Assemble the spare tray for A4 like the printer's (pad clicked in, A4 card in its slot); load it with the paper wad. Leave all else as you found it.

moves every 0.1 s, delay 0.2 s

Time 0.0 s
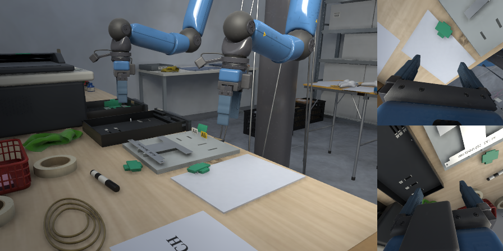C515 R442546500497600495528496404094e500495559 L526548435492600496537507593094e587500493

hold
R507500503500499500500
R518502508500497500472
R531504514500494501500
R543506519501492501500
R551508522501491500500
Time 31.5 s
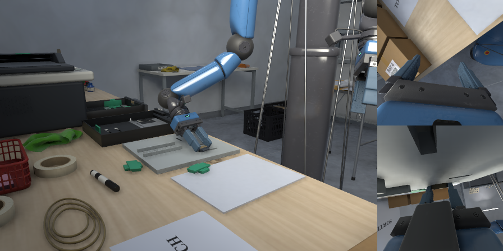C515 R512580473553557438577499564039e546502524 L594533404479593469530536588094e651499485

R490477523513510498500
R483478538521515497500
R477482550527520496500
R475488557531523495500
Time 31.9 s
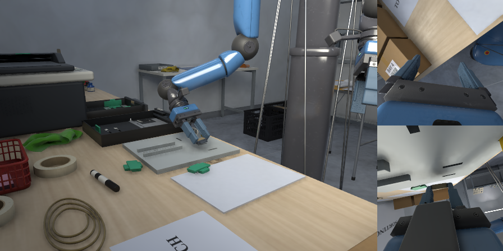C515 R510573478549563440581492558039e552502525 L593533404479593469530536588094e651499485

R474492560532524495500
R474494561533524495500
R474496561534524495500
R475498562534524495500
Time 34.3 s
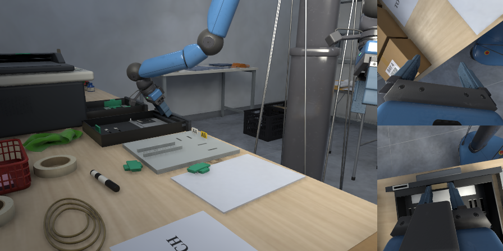C515 R474575566548582532556500417043e519497531 L594533404479593469530536588094e651499485

R500506500
R500508499
R500509499
R500511499
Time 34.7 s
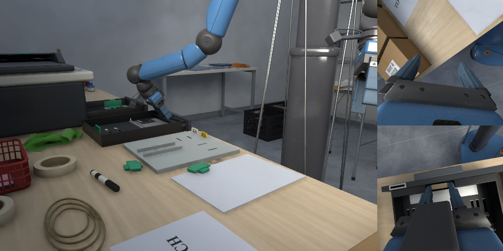C515 R474577566548582532556500417043e518497531 L594533404479593469530536588094e651499485

R500513500
R500513500
R500512500
R500508499
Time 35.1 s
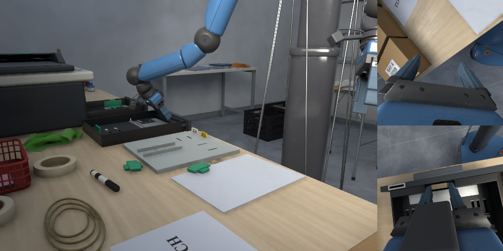C515 R475577566549581533556500417043e516496531 L594533403478593469530536588094e651499485

R500504499
R500501500
R500498500
hold
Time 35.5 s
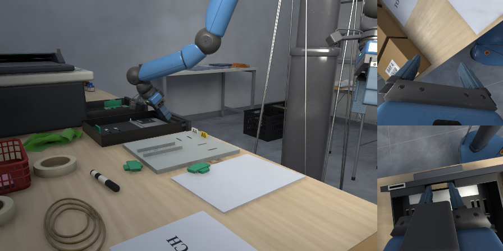C515 R475577566548581533556500417043e517496531 L594533404479593469530536588094e651499485

hold
hold
R499499499
R499500499499500500510
R499500499499500500506
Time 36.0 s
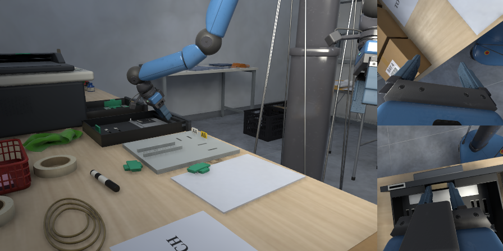C515 R475577566548582532556500417043e518497531 L593533404479593469530536588094e651499485

hold
R500500500
hold
hold
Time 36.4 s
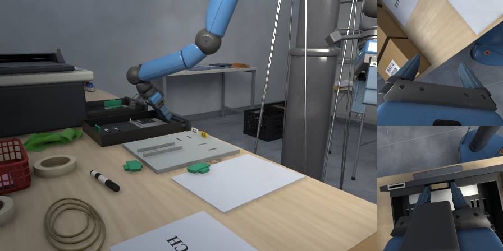C515 R474577566548582532556500417052e517496531 L594533404479593469530536588094e651499485

hold
hold
hold
R500488500
R500477499
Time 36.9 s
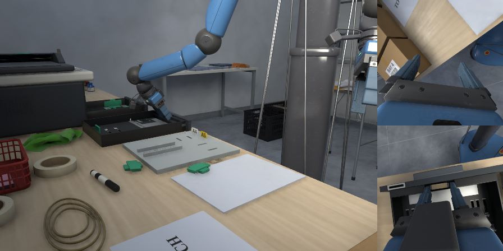C515 R474577566548582532556499417049e518497531 L594533404479593469530536588094e651499485

R502475495500498501500
R505480488499494500529
R508485472498488500500
R511489457497483500500
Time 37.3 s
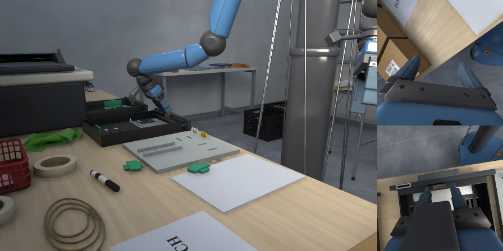C515 R475568564546582533558500419049e522498530 L593533404479593469530536588094e651499485

R515493446496478500500
R516496440496476500500
R517498439496475500500
R517500439495475500500
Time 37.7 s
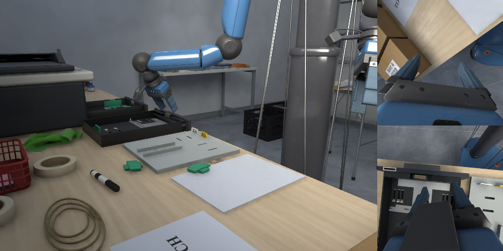C515 R481564541534585542581496442076e540501524 L593533403479593469530536588094e651499485

R516501438494475500500
R516502438495475500500
R516504437495475501500
R516505436494475501500
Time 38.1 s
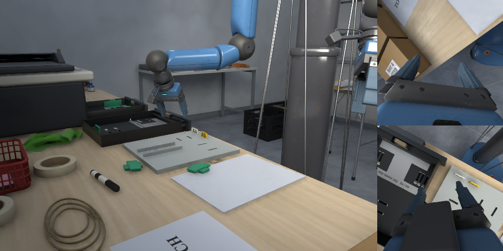C515 R488564514516587546597494477078e548502525 L594533404479593469530536588094e651499485

R516505436494475500500
R516505436495475500500
R516507435495475500500
R516508436495475500500
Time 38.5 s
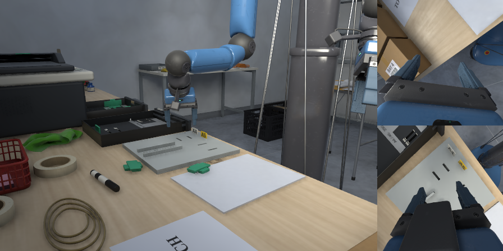C515 R495566487498591542599495516078e546502523 L594533404479593469530536588094e651499485

R516509435494475500500
R516510435494475500500
R515513438495477500500
R514515445496479500500
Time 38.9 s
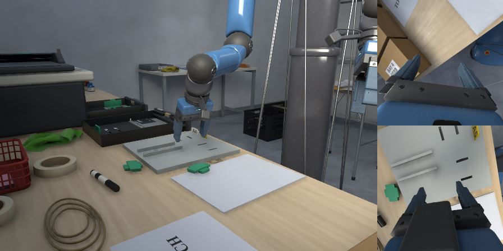C515 R501569462485593534588497547078e543501516 L593533404479593469530536588094e651499485

R511516459496484500500
R507515475497490500500
R503509489
R501503497
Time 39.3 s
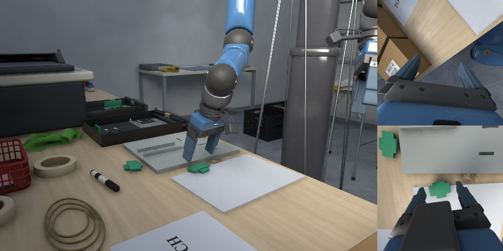C515 R507575442476594524572501569078e541499503 L594533403479593469530536588094e651499485

hold
hold
hold
hold
hold
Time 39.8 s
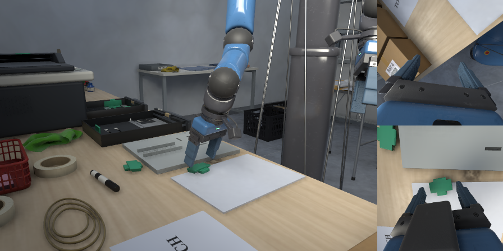C515 R507577440476594523571501571078e541498501 L594533404479593469530536588094e651499485

R500506500
R500513500
R500514500
R500510500
R500506500
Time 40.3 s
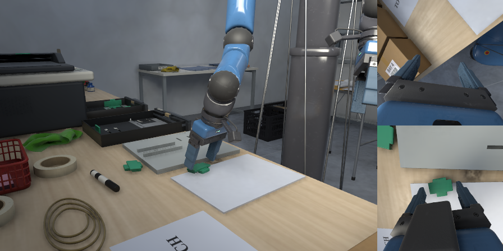C515 R507580440476594523571501571078e540498500 L594533404479593469530536588094e651499485

hold
hold
R500499500500500500473
hold
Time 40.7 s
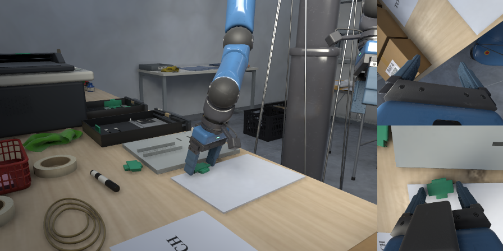C515 R507583440476594523571501571078e540498498 L594533404479593469530536588094e651499485

R500500500
hold
hold
hold
hold
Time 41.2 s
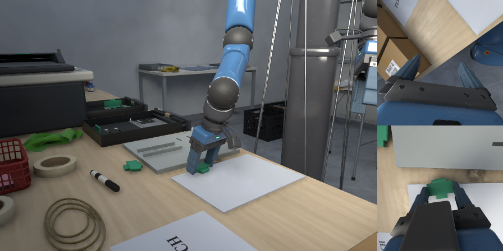C515 R507583440476594523571501571063e540498498 L594533404479593469530536588094e651499485

hold
R499490504501498499500
R496481510503495496500
R491479525507489492500
R485479540510483488500
R481482552513478485500
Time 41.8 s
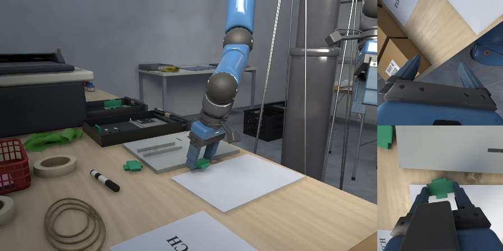C515 R506579442477595524568498573063e540498501 L594533403479593469530536588094e651499485

R479485557515475483500
R478488559516474482500
R478490559516473482500
R477492559516473482500
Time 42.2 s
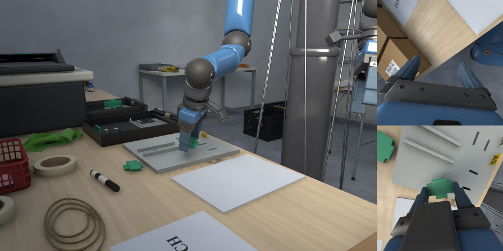C515 R497570466490592537533468589063e541501514 L593533404479593469530536588094e651499485

R477492561517473482500
R476493561517473482500
R475494561517473482500
R474494560516473481500
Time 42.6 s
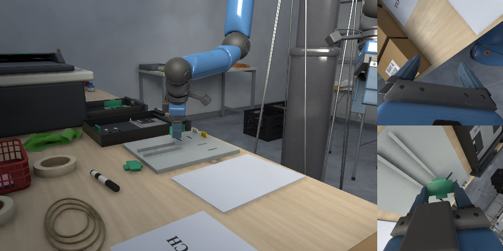C515 R487566491496583555486445582063e541501518 L594533403479593469530536588094e651499485

R474494559516473481500
R474495560517473482500
R474496560517472482500
R473497559516472482500
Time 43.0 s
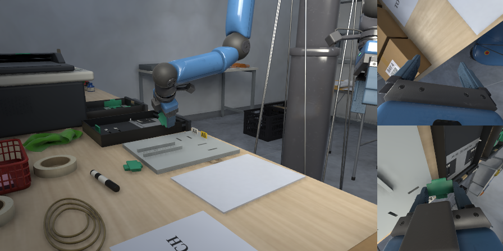C515 R476564517492570571441439553063e543502522 L593533404479593469530536588094e651499485

R473498558516472482500
R473499558516472482500
R472499557516472482500
R472501556516473482500
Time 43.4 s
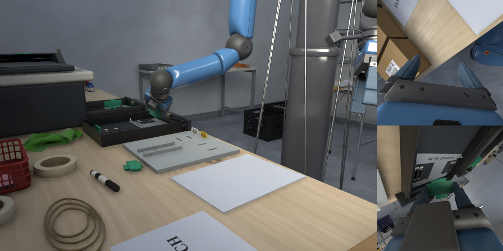C515 R465563540480558579415450515063e545502524 L594533404479593469530536588094e651499485

R473503555516473482500
R475505550515474483500
R478507544513477485500
R483509532509483489500
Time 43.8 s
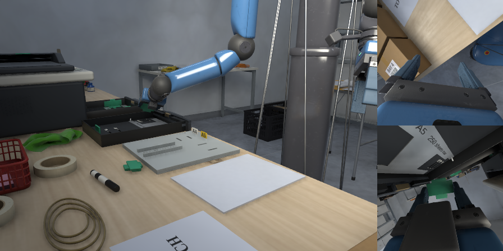C515 R452564568460546579408481465063e547502525 L594533404479593469530536588094e651499485

R489509520506490493500
R494506509503495497500
hold
hold
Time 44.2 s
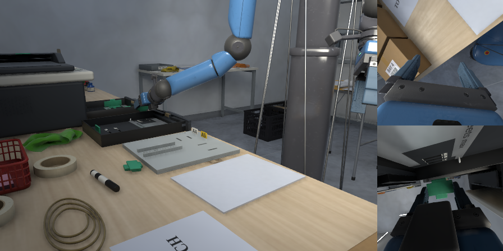C515 R445567580450542575417500445063e543502525 L593533404479593469530536588094e651499485

hold
hold
hold
hold
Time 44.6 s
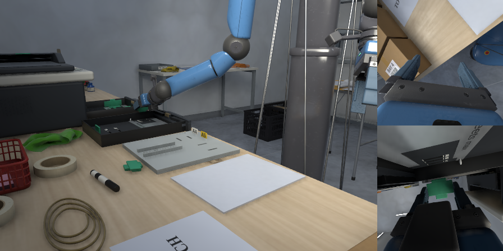C515 R445568580449542575417500444063e543502525 L594533404479593469530536588094e651499485

R500508500
R501517500
R501520500
R500518500
R499512500
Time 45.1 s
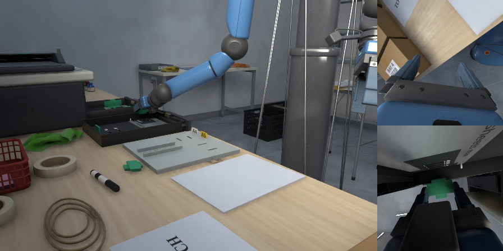C515 R445571580449542575417500444063e540501526 L594533404479593469530536588094e651499485

R500508499
R500507499
R500506500
R501504500
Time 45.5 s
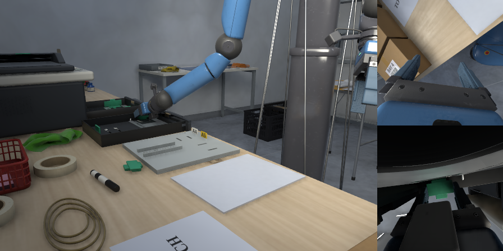C515 R445578580449542575417500444063e535501526 L593533404479593469530536588094e651499485

hold
hold
R500500500500500500510
R500500500500500500509
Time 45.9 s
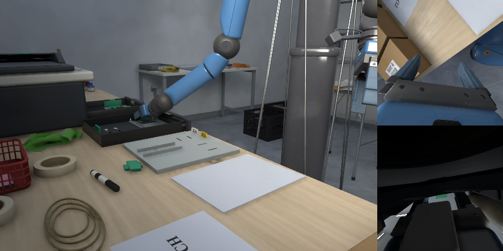C515 R445579580449542575417500444063e534501527 L594533404479593469530536588094e651499485

hold
hold
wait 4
R500488500
R500475498500500499500
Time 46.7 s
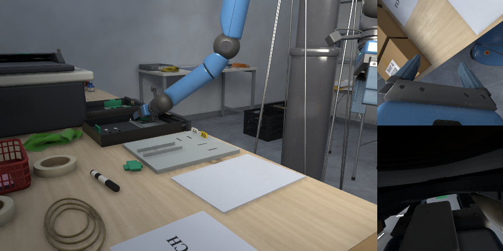C515 R445579580449542575417500444072e534501527 L594533404479593469530536588094e651499485

R501465488499497496500
R501460475497494492506
R502463461496491487500
R502470449495488483500
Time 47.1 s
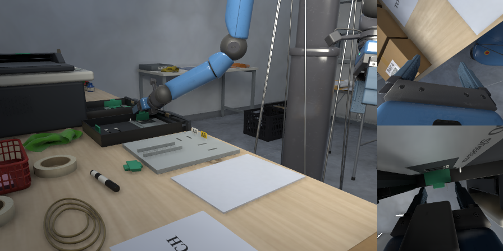C515 R445570578449544574418502443072e543502525 L593533404479593469530536588094e651499485

R503477442494486481500
R503482439494486480500
R503486437494485479500
R504489437493485479500
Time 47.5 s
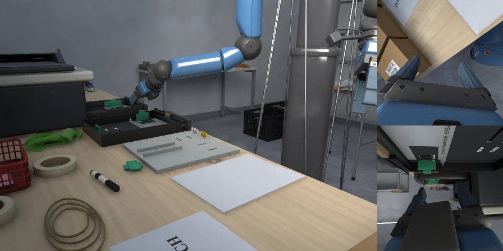C515 R447556557450561561431514429078e554501525 L594533404479593469530536588094e651499485

R505490436493485479500
R505492435493485478500
R505493435493485478500
R506494436494485478500
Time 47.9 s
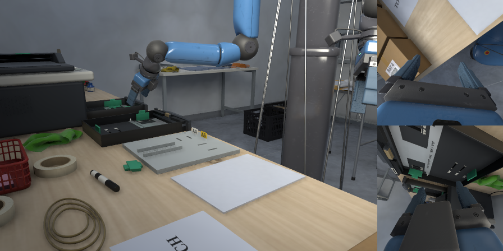C515 R449550529460580544455525414078e549502525 L593533404479593469530536588094e651499485

R507495436494486478500
R506496435493486478500
R507497435493485478500
R507497436493485478500
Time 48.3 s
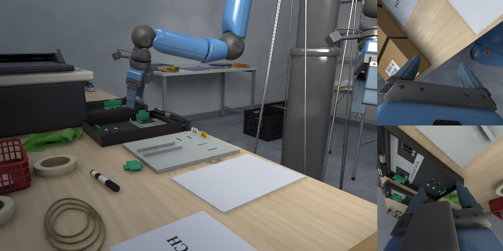C515 R452547501480594529485527405078e535501519 L593533404479593469530536588094e651499485

R507498436493486478500
R507500437493486478500
R507502441494486479500
R506504447495488481500
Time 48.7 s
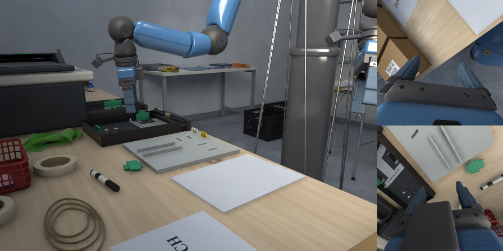C515 R456546469510598517518515403078e514492502 L594533404479593469530536588094e651499485

R504506461496492486500
R502507476497495492500
R501505490
R500501498499500499500
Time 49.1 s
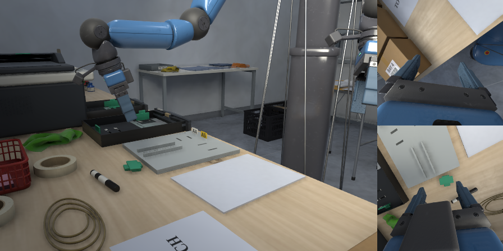C515 R458549449532594514536502407078e502481489 L593533403479593469530536588094e651499485

R500500501
R500500501500500500500
R500501500
R500504500e500504500 L500504500e500504500
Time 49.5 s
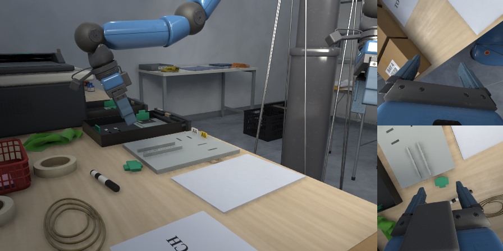C515 R459550447533593513537500407078e501480488 L594533404479593469530536588094e651499485

R500511500e500511500 L500511500e500511500
R500518500e500518500 L500518500e500518500
R500523500e499520499 L500523500e500521501
R500526500e499520499 L500526500e501521501
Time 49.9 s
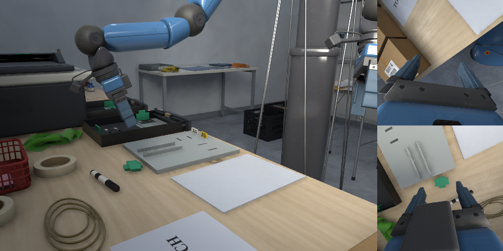C515 R459553447533593513537500407078e501484488 L593537404479593469530536588094e651503485

R500523500e499520500 L500523500e501520501
R500519500e500520500 L500519500e500520500
R500519500e500520500 L500519500e500520500
R500520500e500520500 L500520500e500520500
